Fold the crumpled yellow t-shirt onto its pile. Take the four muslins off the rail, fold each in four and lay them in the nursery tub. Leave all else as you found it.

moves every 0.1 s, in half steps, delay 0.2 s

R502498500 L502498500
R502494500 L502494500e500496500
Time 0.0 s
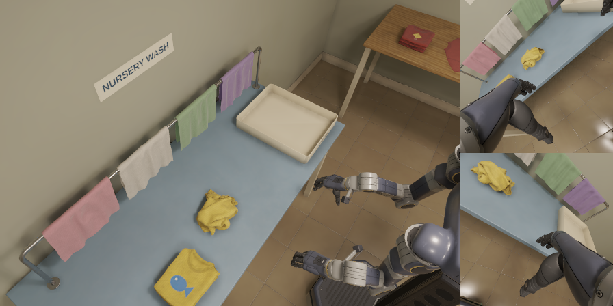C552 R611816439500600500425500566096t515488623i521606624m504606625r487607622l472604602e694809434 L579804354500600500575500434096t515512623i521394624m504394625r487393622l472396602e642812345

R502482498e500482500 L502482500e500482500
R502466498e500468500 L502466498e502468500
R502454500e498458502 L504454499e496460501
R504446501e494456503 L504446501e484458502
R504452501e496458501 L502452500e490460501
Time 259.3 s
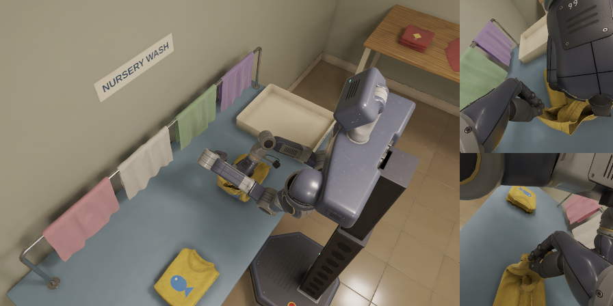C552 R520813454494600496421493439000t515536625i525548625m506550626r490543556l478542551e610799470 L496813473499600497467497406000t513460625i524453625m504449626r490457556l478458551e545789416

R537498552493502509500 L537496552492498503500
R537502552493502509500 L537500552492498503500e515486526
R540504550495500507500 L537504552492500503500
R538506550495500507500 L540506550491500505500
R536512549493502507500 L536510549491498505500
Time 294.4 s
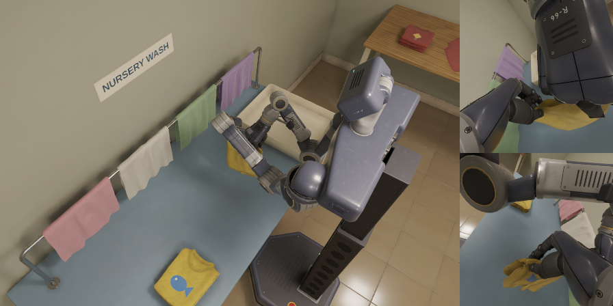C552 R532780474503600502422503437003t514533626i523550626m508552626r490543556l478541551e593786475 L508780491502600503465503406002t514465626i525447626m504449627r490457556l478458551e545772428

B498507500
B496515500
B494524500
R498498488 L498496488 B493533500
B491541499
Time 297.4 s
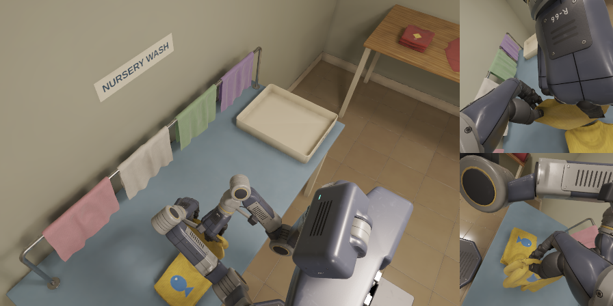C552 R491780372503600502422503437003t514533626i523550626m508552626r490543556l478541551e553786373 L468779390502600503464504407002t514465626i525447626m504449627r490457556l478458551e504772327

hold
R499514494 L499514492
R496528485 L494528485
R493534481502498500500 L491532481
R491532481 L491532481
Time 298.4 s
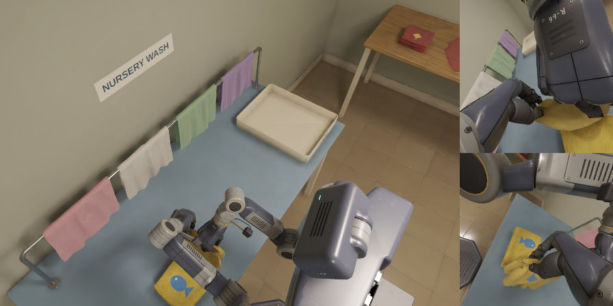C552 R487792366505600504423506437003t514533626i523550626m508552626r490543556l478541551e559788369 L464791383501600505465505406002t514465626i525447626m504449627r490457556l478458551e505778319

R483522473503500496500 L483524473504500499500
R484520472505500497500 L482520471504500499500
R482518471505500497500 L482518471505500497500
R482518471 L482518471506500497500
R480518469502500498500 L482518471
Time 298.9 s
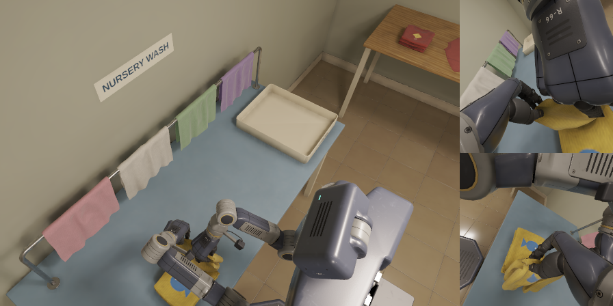C552 R482798359508599507423511437003t514533626i523550626m508552626r490543556l478541551e558788368 L459798376503600509465510407002t514465626i525447626m504449627r490457556l478458551e504781314

R482518469505500497500 L482518469504500499500
R482518471503500496500 L482518469506500499500
R482518473503500496500 L482518471506500499500
R482520471505500495500 L482520471506500499500
R482520471505500495500 L484520472506500497500
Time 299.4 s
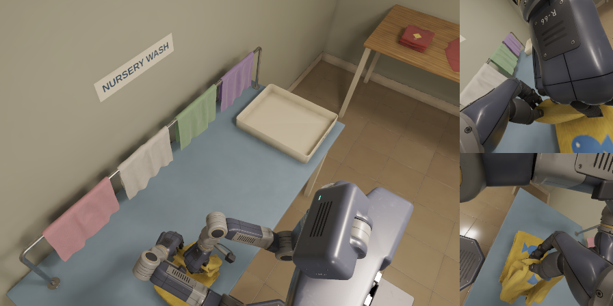C552 R477804351512599510423515438003t514533626i523550626m508552626r490543556l478541551e555787367 L453803368505599515465515408002t514465626i525447626m504449627r490457556l478458551e503783310

R482520473505500497500 L484522472506500497500e494500497
R483522473505500497500 L483522473506500497500
R483522473505500497500 L483522473506500499500
R485522476505500495500 L483522473506500499500
R485522476503500496500 L485524476506500497500
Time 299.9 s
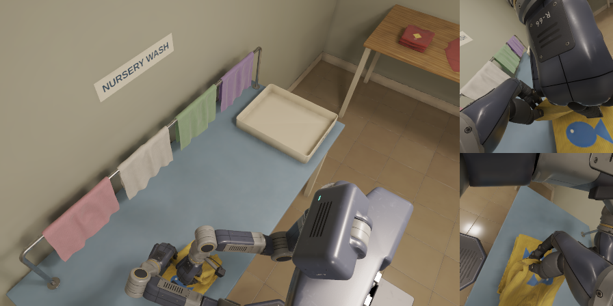C552 R471810344517597514424522438003t514533626i523550626m508552626r490543556l478541551e549785366 L448810361508597521466522409002t514465626i525447626m504449627r490457556l478458551e502783307

R485526476503500496500 L485524476506500497500
R485526476505500497500 L485526476506500499500
R487526478 L487526478506500499500
R487528480502500498500 L487528478506500497500
R487528478503500496500 L487528478506500497500
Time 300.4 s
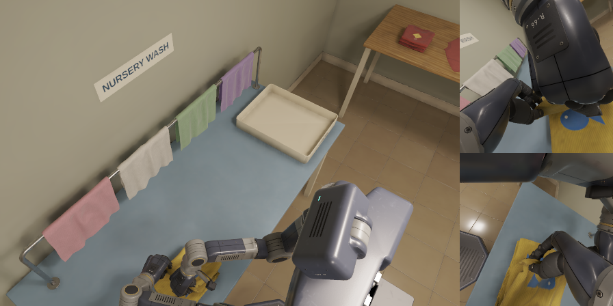C552 R467817337521596518426528439003t514533626i523550626m508552626r490543556l478541551e545783364 L443817355510596527466529411002t514464626i525447626m504449627r490457556l478458551e499784305

R487528478503500496500 L487528478506500499500
R489528480 L489528480508500499500
R491530481 L489528480508500497500
R490530483500500500500 L489530480508500497500
R490530483 L491532481508500497500
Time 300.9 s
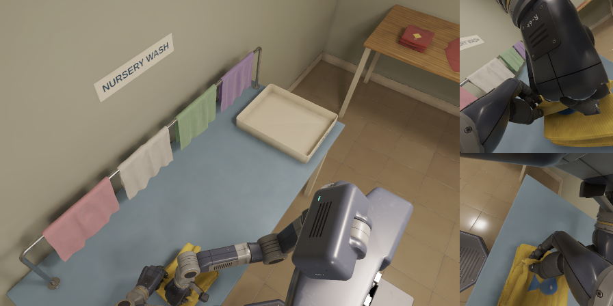C552 R463826331524595519426531440003t514533626i523550626m508552626r490543556l478541551e541780362 L439826349513593534467537413002t514464626i525447626m504449627r490457556l478458551e495783303

R490530483 L490532483508500497500
R490528484 L490528484508500499500
R495518491 L495516489
L501506496500500500500
hold
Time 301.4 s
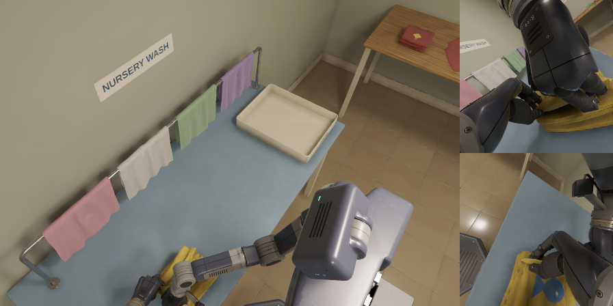C552 R460833327525595520427531440003t514533626i523550626m508552626r490543556l478541551e538778360 L436833345515590542468544416002t514465626i525447626m504448627r490457556l478458551e490782302

hold
hold
R500500498t503521493i498492497m498493496r500500501l500500501 L500502498t503481493i497507497m501509495r499500501
Rt502508496i501504500m499504498r500499504l501499503 L501500496t502494497i499497499m502497498r499500503l500501501
R500498498t501495498i501516500m499514499r500497505l501497505 L501500496t501508499i500487500m502486499r500502507l500501505
R499496496t501491499i501518501m499516500r500499505l500499504 L501498496t501512499i500485499m501484499r500502508l501502507
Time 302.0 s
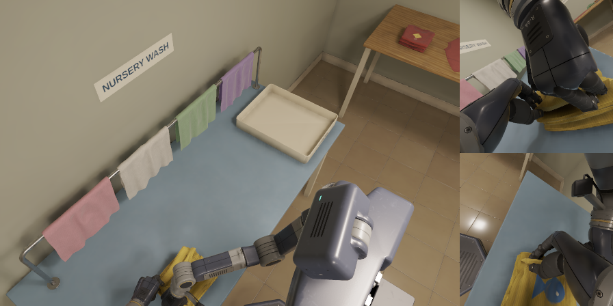C552 R460833327524595520426531440004t514533626i523550626m507553626r490542557l478541552e537778360 L436833345515590541468544416003t514464625i524446626m505448627r490457556l478458551e489781302

R499494496t501489500i499519499m499514500l500499503 L501494496t500514499i499486499m500485499
R502494498i499509498m500506500r500500502 L500494498t500508500i499494500m500493500r500501503l501501503
R502494498t500498500i499502499r500500502l500500502 L500494498t500502500i500499500m500498500
R502496498m500499500r500500502 L500492498m500501500l500500501
R500496498t500501500r500500502l501500502 L500492498m500501500
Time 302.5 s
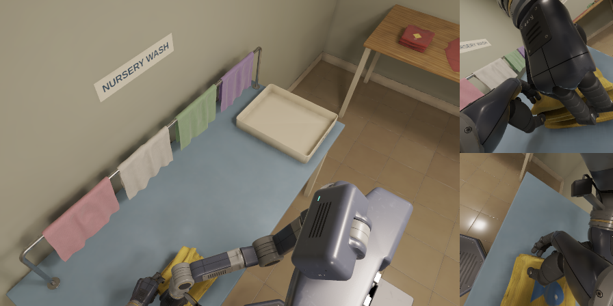C552 R459832326524595519426531440033t515523624i523571625m506571625r490541563l478539557e537778359 L435832344515590541468544416033t515477624i523429625m506429625r490460565l479461559e489781301

R500496498 L501494496
R500496498r500499501
hold
hold
hold
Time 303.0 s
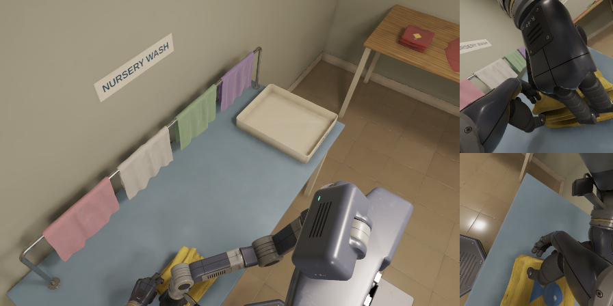C552 R458832325524595519426531440032t515523624i523570625m506570625r490540566l479539559e536777359 L435831343515590541468544416032t515477624i524430625m506430625r490460566l479461559e488781301

hold
hold
R506498503 L506498503
hold
L504498503
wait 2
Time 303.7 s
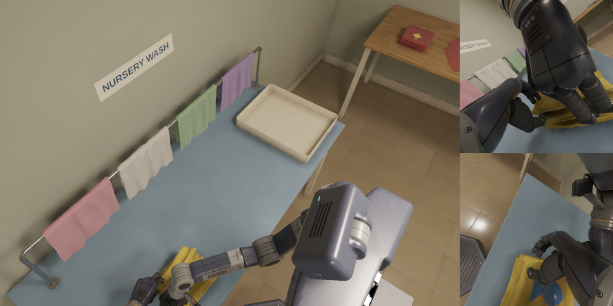C552 R459831326524595519426531440032t515523624i523570625m506570625r490540566l479539559e537778359 L435831343515590541468544416032t515477624i524430625m506430625r490460566l479461559e489781301

R495490493 L499490494
R490480484 L494482487
R494472485 L490476484
R499470492500502502500 L490472483500498500500
R504464503497508508500 L489466478500490500500
R509458511492516515500 L489460474498480500500
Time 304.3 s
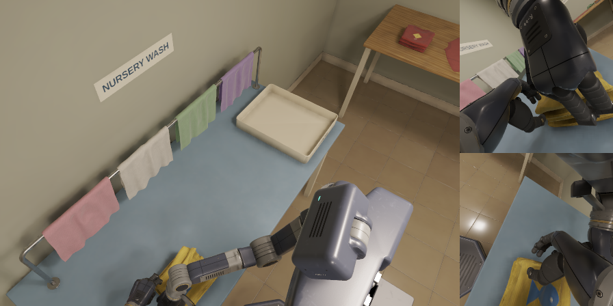C552 R457827323524595519426531440032t515523624i523570625m506570625r490540566l479539559e534776358 L433827341515590541468544416032t515477624i524430625m506430625r490460566l479461559e487781301

R515454520487520518500 L488452470496476499500e517506506
R520452527487522518500 L488450468496474501500
R520458529489524519500 L488456470498474502500
R520466531491524519500 L489464474498474500500
R522474533493524519500 L491472477500476500500
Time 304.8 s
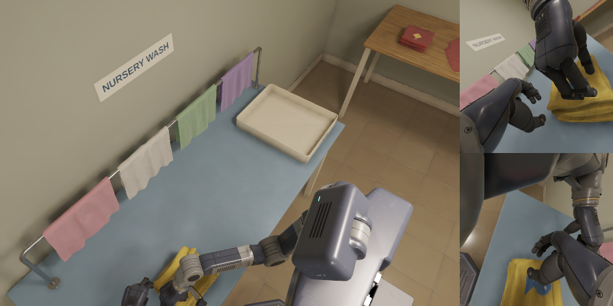C552 R459815327512599507414514452032t515523624i523570625m506570625r490540566l479539559e546784362 L429816333506591541486541410032t515477624i524430625m506430625r490460566l479461559e492783301

R521478537497524520500 L493476479500476500500
R523478541498526518500 L493478481500474500500
R524478544498526518500 L495480481500476500500
R526482548497526520500 L495480481502476500500
R527484550499526520500 L497482481502474500500
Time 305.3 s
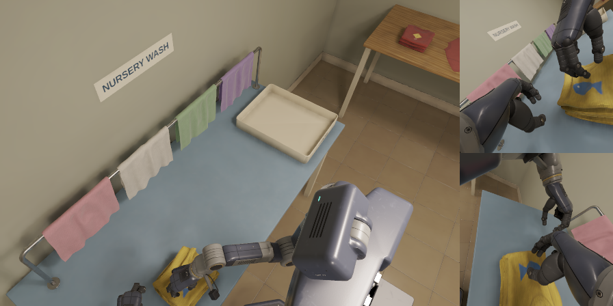C552 R464808337494600501404495474032t515523624i523570625m506570625r490540566l479539559e562789364 L425808326496591541508541409032t515477624i524430625m506430625r490460566l479461559e498785300

R527486554500526518500 L496484483500476500500
R528486558498524518500 L498486486500476502500
R530490563497524520500 L498490488500474500500
R529492565497526520500 L500492488502474500500
R531494567497526520500 L501492490502476502500
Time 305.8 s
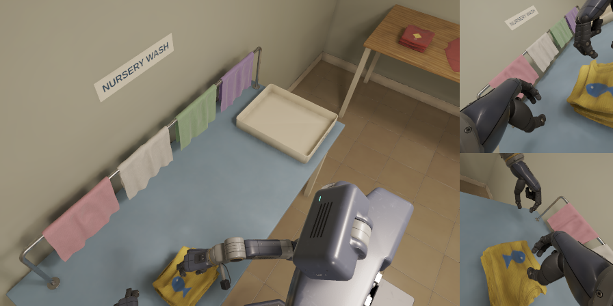C552 R470804353476597503403476498031t515523624i523570625m506570625r490540566l479539559e581791365 L423804321486591539529542414032t515477624i524430625m506430625r490460566l479461559e506788297

R529496565500524518500 L501494490500478500500
R519498541501514510500 L501496494500486500500
R506500513 L502500498
R500500500500502500500
hold
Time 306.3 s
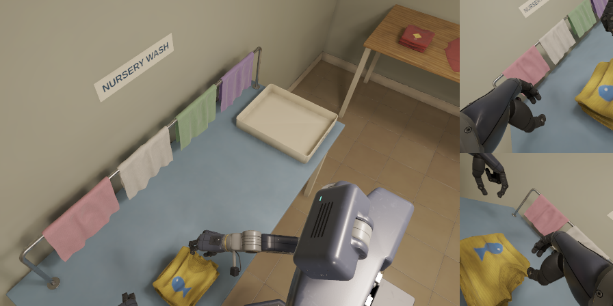C552 R476803368463593507409463517031t515523624i523570625m506570625r490540566l479539559e593789364 L423803319479591537544542421032t515477624i524430625m506430625r490460566l479461559e513790292

hold
hold
hold
hold
hold
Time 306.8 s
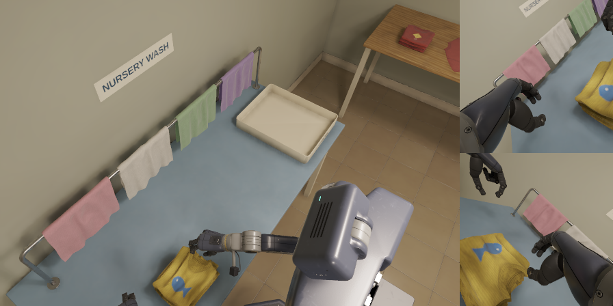C552 R476803367464593507409463517031t515523624i523570625m506570625r490540566l479539559e593790364 L422803319479591537544542421032t515477624i524430625m506430625r490460566l479461559e513790292

hold
R505496519507488505500t500491500i500509500m500509500 L506494513501510508500t500509500i500491500m500491500
R509494540515478508500t500483500i500517500m500517500 L511490524504520517500t500518500i500483500m500482500
R512492548517476510500t500479500i500521500m500521500 L512490528503524521500t500521500i500479500m500479500
R510490548517476510500 L512492530501524520500t500515500e497496510
R510492548519476509500 L512490530501524520500e494496513
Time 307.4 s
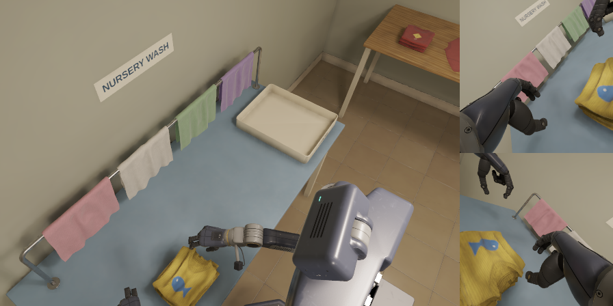C552 R476802374458590510410457502063t515508624i523587626m506586625r490540566l479539559e596789363 L424802324475588541530547417064t515492624i524413625m506413625r490460566l479461559e513790292

R510492548519476509500 L512490528503524521500
R510492548517474510500m500501500 L511492526503524519500
R508490547517474510500 L511492526503524519500
R508490547519476511500 L510490528503524521500
R510492548519476511500 L512492528501524520500
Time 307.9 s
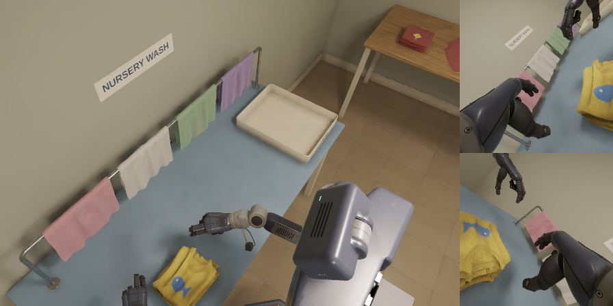C552 R478799388447584514417451474078t515500624i523593626m506593625r490540566l479539559e595789362 L426799332469581549500552415078t515500624i524407625m506407625r490460566l479461559e511789295

R510492546519474509500 L512490528501524520500
R508490546519474509500 L510490528503524519500
R508490547517476510500 L511492526503524519500
R507492549517476510500 L510492528501524520500
R510492548519476509500 L510492528501522520500
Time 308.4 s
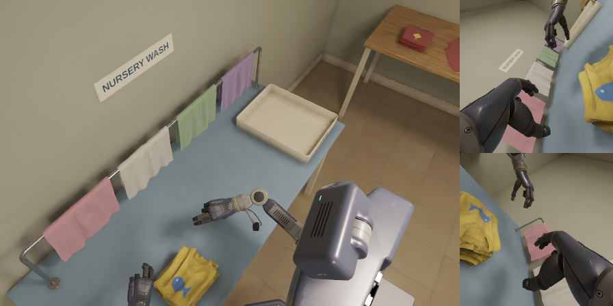C552 R480797402436575514431451447078t515500624i523593626m506593625r490540566l479539559e582791361 L429797340467574559471551419078t515500624i524407625m506407625r490460566l479461559e507788297

R510492548519476509500e417494517 L510490528501524518500
R510492548517476508500e414488526 L511490526503524519500
R506492545517474508500 L509492525503524521500
R507492549517476508500 L510492528501524520500
R508492546517478508500 L511490526501522518500
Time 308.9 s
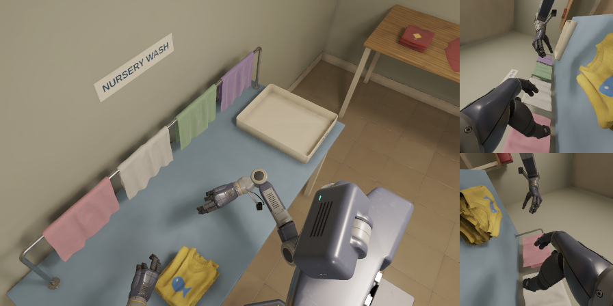C552 R481794415426567509451456425078t515500624i523593626m506593625r490540566l479539559e561788367 L431794348467566568444544430078t515500624i524407625m506407625r490460566l479461559e503786301

R508494527512486504500 L506494515
L504496503502504502500
hold
hold
hold
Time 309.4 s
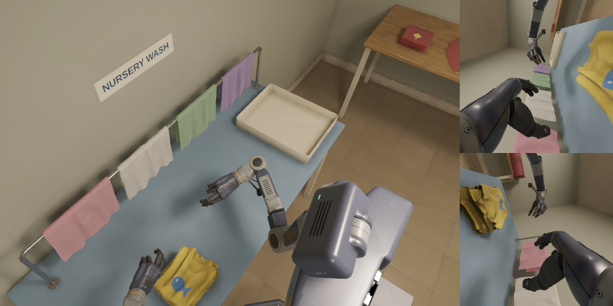C552 R482793422423563506461461416078t515500624i523593626m506593625r490540566l479539559e553786374 L432793352469563572433540437078t515500624i524407625m506407625r490460566l479461559e500785302

hold
R500500500 L500500500
L500500500
R500498498 L500500498
hold
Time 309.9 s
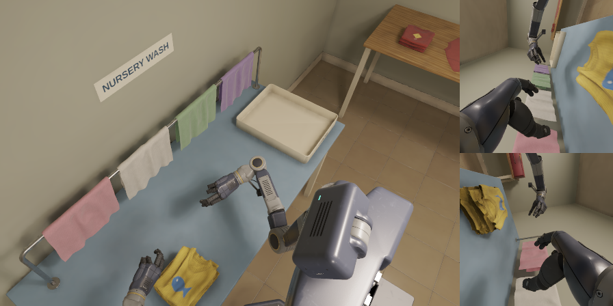C552 R482793422423563507461461417078t515500624i523593626m506593625r490540566l479539559e553786374 L432793352469563572434540437078t515500624i524407625m506407625r490460566l479461559e500785302

hold
hold
R502504500 L502504500
R502516500e498516502 L502516500e499514506
R502532498e498534502 L502530498e499532506
R502544498e498542500 L502542498e500542502
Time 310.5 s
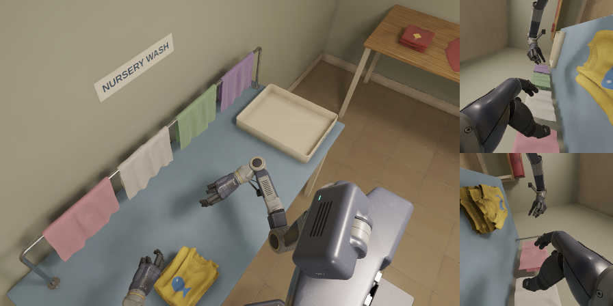C552 R482795422423563507461461416078t515500624i523593626m506593625r490540566l479539559e553787374 L432795352469563572434540437078t515500624i524407625m506407625r490460566l479461559e500786303

R500550498e500542500 L500552498e500542498
R500546498e502540500 L502548498e500542498
R502540498e500540502 L502540498e500540500
R504536499e498540502 L502536498e498538502
R502536498e498538502 L502536498e497538504
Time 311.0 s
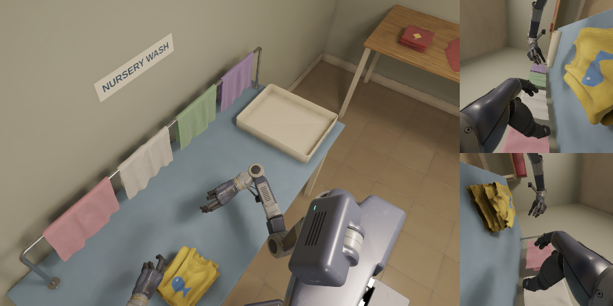C552 R481808422423563507461461417078t515500624i523593626m506593625r490540566l479539559e554799373 L432808352469563572434540437078t515500624i524407625m506407625r490460566l479461559e500798302

R500528500e495538503 L502528500e495536503
R500514500e494526503 L502514500e495526503
R502502498 L500502498
hold
hold
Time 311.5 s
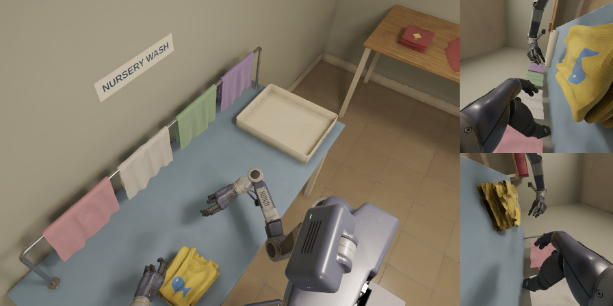C552 R481814422423563507461461417078t515500624i523593626m506593625r490540566l479539559e553807374 L432814352469563572434540437078t515500624i524407625m506407625r490460566l479461559e500806303

hold
hold
B504497500
B512491500
B522485500
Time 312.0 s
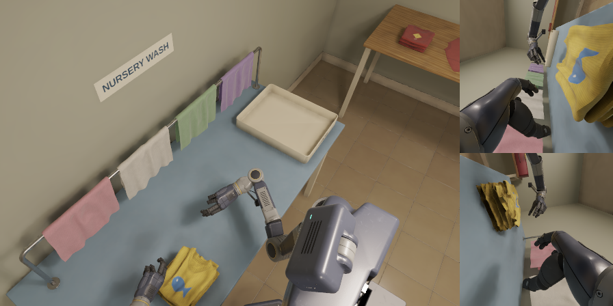C552 R481814422423563507461461416078t515500624i523593626m506593625r490540566l479539559e553807374 L431814352469563572434540437078t515500624i524407625m506407625r490460566l479461559e500805304

B531478500
B538473499
B544468499
B549466500
B551464500
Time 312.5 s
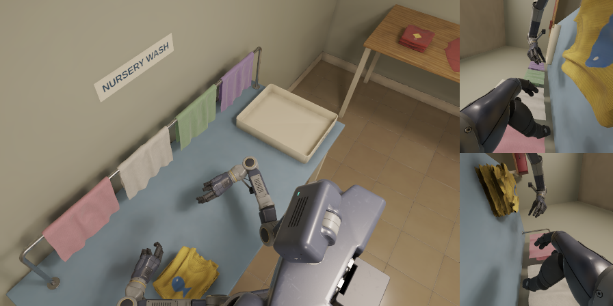C552 R474814443423563507461461417078t515500624i523593626m506593625r490540566l479539559e546806395 L424814374470563572433540437078t515500624i524407625m506407625r490460566l479461559e492805325

B551464499
B550465499
B547467500
B541471500
B534476500
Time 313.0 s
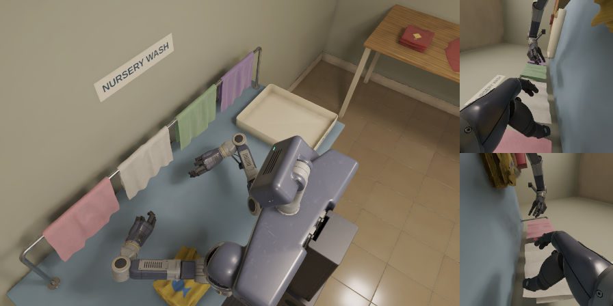C552 R463814476423563507461461417078t515500624i523593626m506593625r490540566l479539559e535807427 L413814407470563572433540437078t515500624i524407625m506407625r490460566l479461559e481805357

B526482500
B517488500
hold
hold
hold
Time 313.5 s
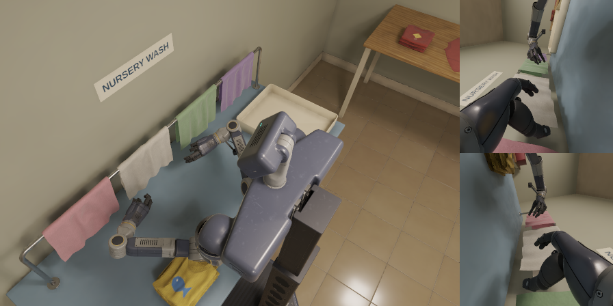C552 R458815490423563507461461417078t515500624i523593626m506593625r490540566l479539559e530807441 L408814421470563572433540437078t515500624i524407625m506407625r490460566l479461559e477806371

hold
hold
hold
hold
hold
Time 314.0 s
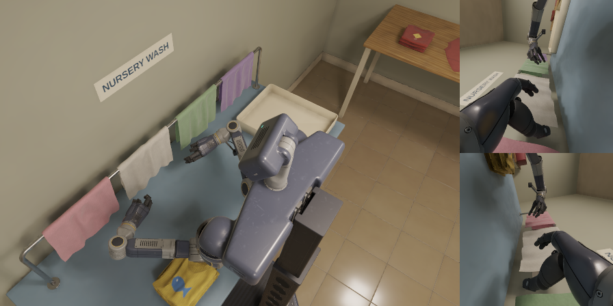C552 R458814490423563507461461417078t515500624i523593626m506593625r490540566l479539559e530806441 L408814420470563572433540437078t515500624i524407625m506407625r490460566l479461559e476805371

hold
hold
R486506498503494505500t500504500i500498500m500497500 L490512513503506505500t500496500i500504500m500503500
R472516498507488509500i500496500m500495500 L478526525505512509500i500502500m500502500
R464518499509484509500m500496500 L474528531505514511500t500490501i499505501m500505500r500500498l500500499
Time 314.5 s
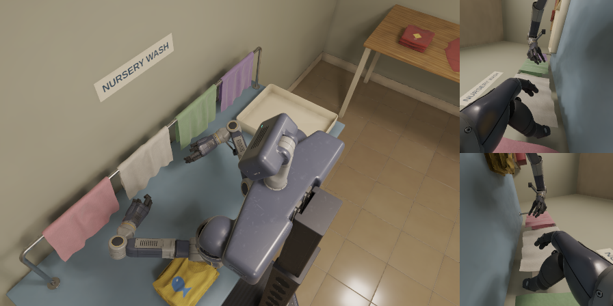C552 R457815489422562506463461416076t515501624i523593626m506593625r490540566l479539559e529806442 L407815421470561573432540439076t515499624i524408625m506408625r490460566l479461559e475805371

R464516499509484509500t500505500i500499500 L474526531506514513500t500497500i500502500m500501500r500500501l501500500
R464516499509486509500t500501500i500499500 L475526533506514513500t500492500i500505500m500504500r500500499l500500499
R466516499507486509500 L477524533505514511500t500503500i500500499m500501500r500500501l500500501
R464516501507488507500 L477520533505512509500i500499500
R461516505505490507500 L477518533503510508500m500499500
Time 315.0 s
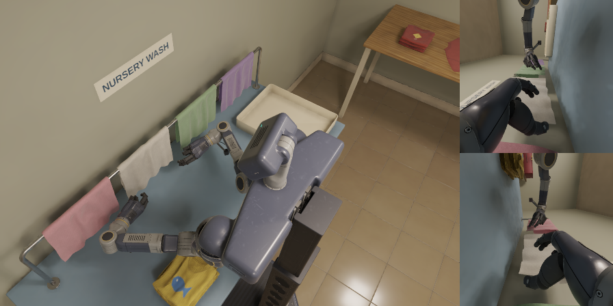C552 R446820489416555499479465409068t515506624i523589626m506589625r490540566l479539559e523803448 L400823431475554580420535451063t515491625i524413625m506412625r490460565l478461559e464799375

R461516507 L477518535
R459516506502498500500 L479516537
R456514508 L478514539500500500500
R458512508 L481512538
R475508505 L489506521
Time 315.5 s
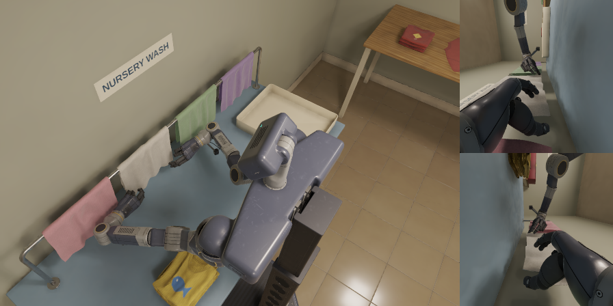C552 R434824491415552496485467407069t515505624i523589626m506589625r490540566l479539559e517797455 L393828442477552582417533456069t515495625i524412625m506412625r490460566l478461560e453792376

hold
hold
L504498499
hold
hold
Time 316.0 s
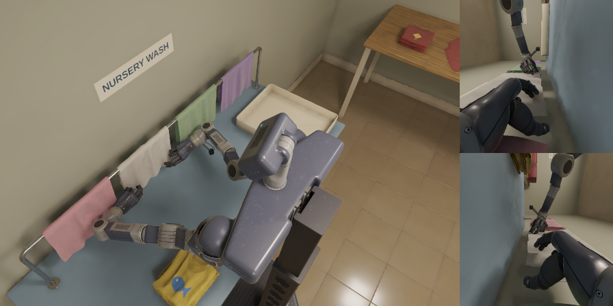C552 R431826492415552496485468407069t515505624i523589626m506589625r490540566l479539559e515795457 L392829445477552582417533456069t515495625i524412625m506412625r490460566l478461560e450790377

hold
hold
L504496499
L505494497
hold
hold
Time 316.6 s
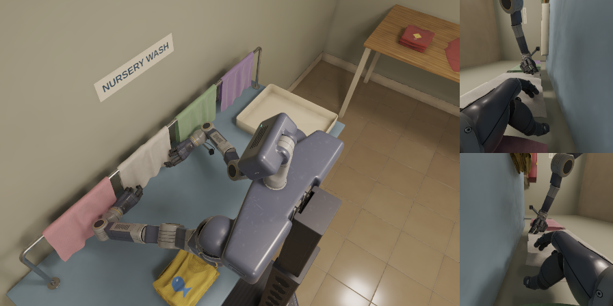C552 R431826492415552496484467407069t515505624i523589626m506589625r490540566l479539559e515795457 L392829445477552582417533456069t515495625i524412625m506412625r490460566l478461560e450790377

hold
Rt500505500i501496500m500495500 Lt500497500i500505500m500505500
R500498498 L504498501
Rt500505500i500496500m500495500 Li500505500m500505500
R501498496t500505500i500496500m500495500 Lt500497500i500505500m500505500
R501498496i500495500m500495500 L502498500i500505500m500505500
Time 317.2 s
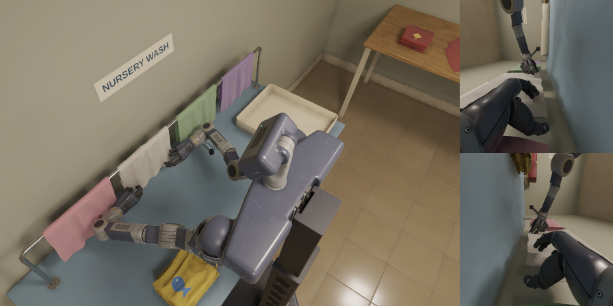C552 R431826492415552496484467407061t515509624i524586626m506584625r490540566l479539559e515795457 L392829445477552582417533456062t515493625i524416625m506416625r490460566l478461560e451790377

R501498496t500504500i500495500m500495500 Lt500497500i500505500m500505500
R501498496t500504500i500495500m500495500 Lt500497500i500505500m500505500
R501500496t500504500i500495500m500495500 Lt500497500i500505500m500505500
R501498496t500504500i500495500m500495500 L504498501t500497500i500505500m500505500
R501498496t500504500i500494500m500495500 Lt500496500i500505500m500505500
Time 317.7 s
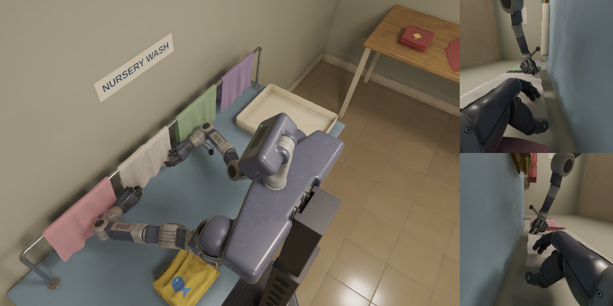C552 R430826491415552496484467407047t515515624i524578626m506577625r490540566l479539559e515795456 L392829445477552582417533456050t515489625i524424625m506424625r490460566l478461560e450790377

R501498496t500504500i500494500m500495500 Lt500495500i500505500m500505500
Rt500504500i500494500m500495500 L502498500t500495500i500505500m500505500
R500498498t500504500i500494500m500495500 Lt500494500i500505500m500505500
Rt500504500i500494500m500495500 Lt500494500i500505500m500505500
Rt500504500i500494500m500495500 Lt500494500i500505500m500505500
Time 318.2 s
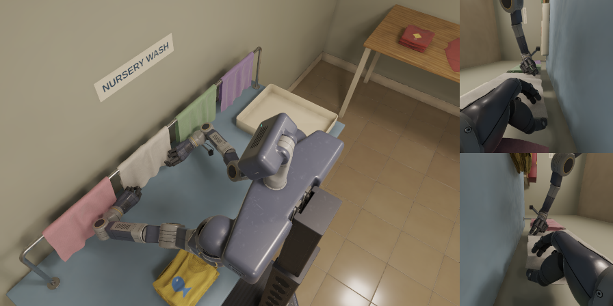C552 R430826491415552496484467407032t515521624i524569626m506569625r490540566l479539559e515795456 L392829445477552582417533456036t515483625i524432626m506432625r490460566l478461560e450790377

Rt500504500i500494500m500495500 Lt500493500i500506500m500505500
Rt500504500i500494500m500495500 Lt500493500i500506500m500505500
Rt500505500i500494500m500495500 Lt500493500i500506500m500505500
Rt500505500i500494500m500495500 Lt500493500i500506500m500505500
R503498496t500505500i500493500m500495500 Lt500493500i500506500m500505500
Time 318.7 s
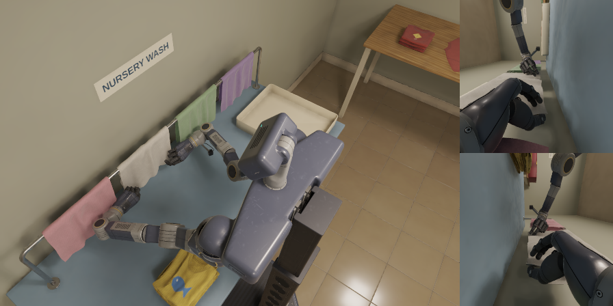C552 R430826491415552496484467407018t515527624i524559626m506561625r490540566l479539559e515795456 L392829445477552582417533456017t515472625i524441626m506440626r490460566l478461560e450790377

Rt500505500i500493500m500495500 Lt500493500i500506500m500505500
Rt500505500i500493499m500495500 Lt500493499i500506499m500506499
Rt499505500i499494499m500494500 Lt500493499i500507498m500506499
Rt499505500m500494500 Lt499494500m500505500
Rt500505500m500495500 Lt500494500m500505500
